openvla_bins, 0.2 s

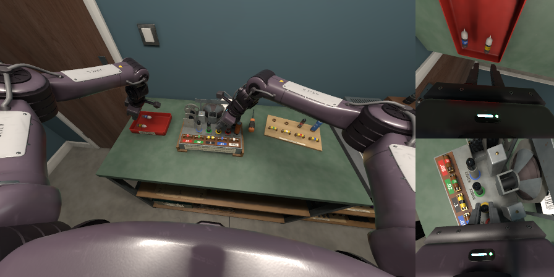R 55 -65 674, -43 40 81, 35 -75 56, 17. L -373 -121 719, -45 36 82, -11 89 -45, 26. Base. Camera 609, 0 -60 -80

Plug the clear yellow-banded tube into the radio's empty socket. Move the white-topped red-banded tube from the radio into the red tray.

128 128 128 128 128 128 65 128 128 128 128 128 128 61 128 128 128
